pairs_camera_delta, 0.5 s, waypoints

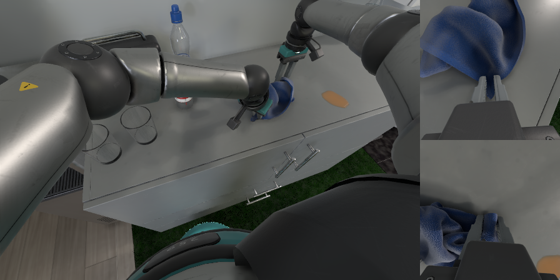R 264 -215 632, 1 55 84, 94 -29 17, 24. L 154 -85 553, 31 13 94, 79 52 -33, 13. Camera 1298, 0 -54 -84

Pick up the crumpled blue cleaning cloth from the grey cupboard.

R: position x=-1 y=-3 z=+2 rotation rx=+0.0 ry=-0.1 rz=+0.0 grip=-18 | L: position x=-3 y=+4 z=+0 rotation rx=-0.3 ry=-0.2 rz=+0.1 grip=-13
